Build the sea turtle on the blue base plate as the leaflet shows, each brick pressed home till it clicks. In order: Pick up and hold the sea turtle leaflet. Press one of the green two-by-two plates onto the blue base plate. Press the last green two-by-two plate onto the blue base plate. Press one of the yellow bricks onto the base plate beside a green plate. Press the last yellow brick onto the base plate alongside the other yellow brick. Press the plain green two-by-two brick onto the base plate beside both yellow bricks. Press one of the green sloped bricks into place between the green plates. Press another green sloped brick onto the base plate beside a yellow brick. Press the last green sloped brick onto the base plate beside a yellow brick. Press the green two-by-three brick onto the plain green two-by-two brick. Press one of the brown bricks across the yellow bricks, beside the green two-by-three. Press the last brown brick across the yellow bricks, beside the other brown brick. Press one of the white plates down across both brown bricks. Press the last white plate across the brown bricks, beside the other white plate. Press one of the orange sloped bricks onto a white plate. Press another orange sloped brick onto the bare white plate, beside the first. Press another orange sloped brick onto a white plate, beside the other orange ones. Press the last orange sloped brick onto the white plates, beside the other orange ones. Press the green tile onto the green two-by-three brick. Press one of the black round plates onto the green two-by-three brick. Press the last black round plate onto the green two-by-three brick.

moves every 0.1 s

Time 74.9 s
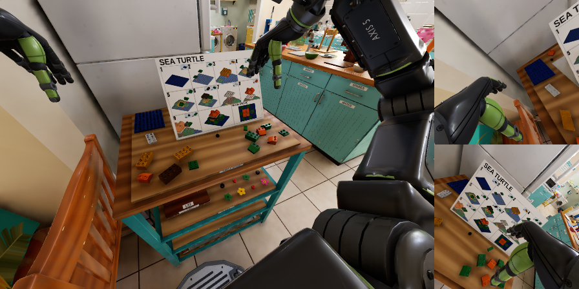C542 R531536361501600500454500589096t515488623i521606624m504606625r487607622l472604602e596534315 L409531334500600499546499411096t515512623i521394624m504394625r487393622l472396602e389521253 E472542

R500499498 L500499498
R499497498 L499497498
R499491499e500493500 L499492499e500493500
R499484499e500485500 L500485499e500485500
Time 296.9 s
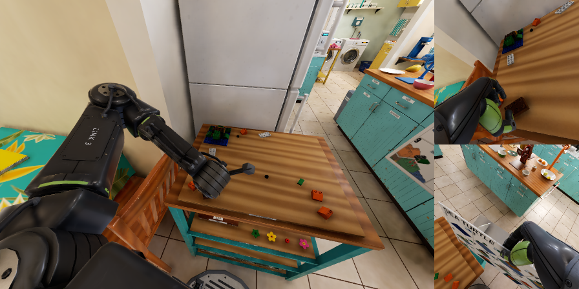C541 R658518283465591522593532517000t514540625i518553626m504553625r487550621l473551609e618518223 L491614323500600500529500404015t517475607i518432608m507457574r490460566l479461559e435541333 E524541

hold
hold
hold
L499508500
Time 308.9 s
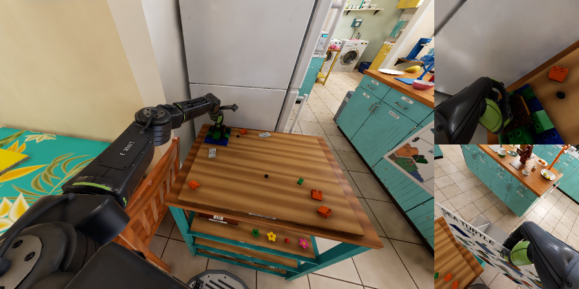C541 R658518283465591522593532517000t514540625i518553626m504553625r487551622l473551609e618518224 L501617423502600502483503402000t518460604i522450605m507455563r490457556l478459551e453557336 E524541

L500510497
L500499497
L500485498
L500474498
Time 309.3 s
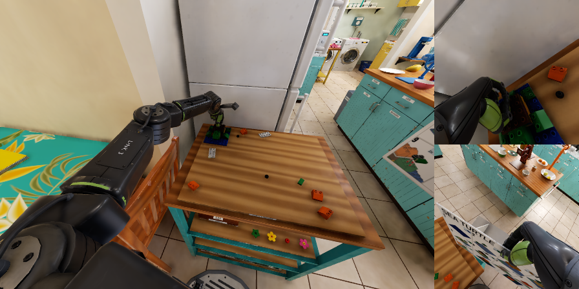C541 R658518283465591522593532517000t514540625i518553626m504553625r487551622l473551609e618517222 L501615421500600500482500402000t517459606i522450607m507455563r490457556l478459551e452555334 E524541

L499477498
hold
L498498498
hold
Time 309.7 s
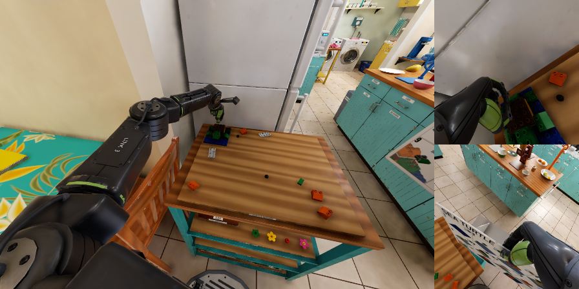C541 R658518283465591522593532517000t514540625i518553626m504553625r487551622l473551609e618517222 L501609422500600500482500402000t517459606i522450607m507455563r490457556l478459551e451553335 E524541

L499500498
L499498494500497500500t501498498i498501498m500500502r500501502l500501501
L498495490500493500500t500507501i497491500m499501507r500502506l501501503
L498494487500488500500t500514501i497483501m499500508l501502507e496488499
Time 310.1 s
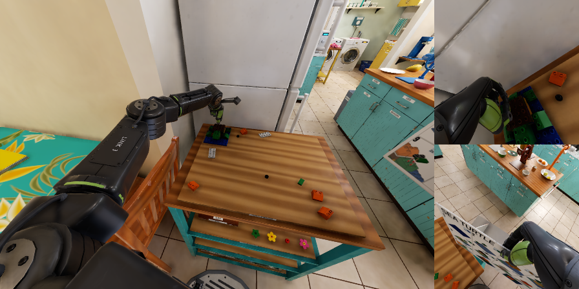C541 R658518283465591522593532517000t514540625i518553626m504553625r487551622l473551609e618517222 L501609419500600500487500401000t517461606i520448606m507456566r490458559l478459552e449551335 E524541

L498494485500484500500i498484502r500501507l501501505
L498495482500481500500t500509502i498490501m500500505
L498496480499481500500t500504500r500501503l500500502
L496497478499481500500t500501499m500501502
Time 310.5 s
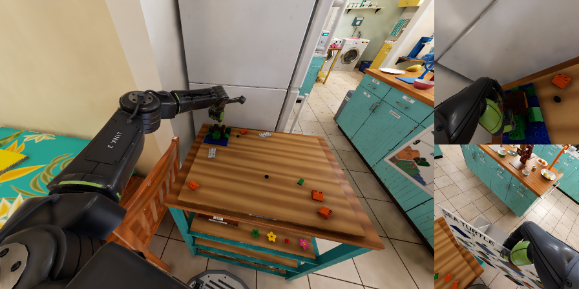C541 R658518283465591522593532517000t514540625i518553626m504553625r487551622l473551609e618518222 L500607412500600500513500401015t517474607i517432608m506456574r490460565l479461557e448546334 E524541

L495499476500481500500t500500499r500500501l500500502
L495500480500481500500
L496501484499481500500
L496501485499481500500e512498500
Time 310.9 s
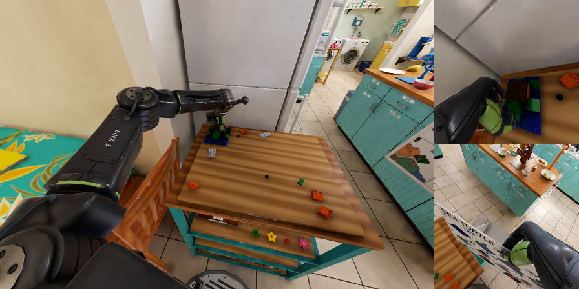C541 R658518283465591522593532517000t514540625i518553626m504553625r487551622l473551609e618518222 L499607404500600500541500409015t517474606i517431608m506457574r490460566l478461559e448544334 E524541

L496502484500481500500e510497499
L495502484500481500500e510500500
L494503483499481500500e510501500
L494503482499481500500
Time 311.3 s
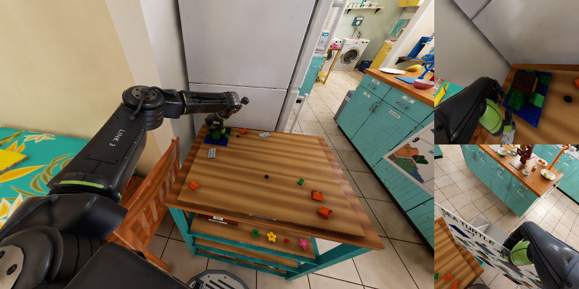C541 R658518283465591522593532517000t514540625i518553626m504553625r487551622l473551609e618518222 L497609397500600500565500424015t517474606i517431608m506457574r490460566l478461559e451543334 E524541

L494503482500481500500
L494504482500481500500
L494504482500481500500
L494504482499481500500
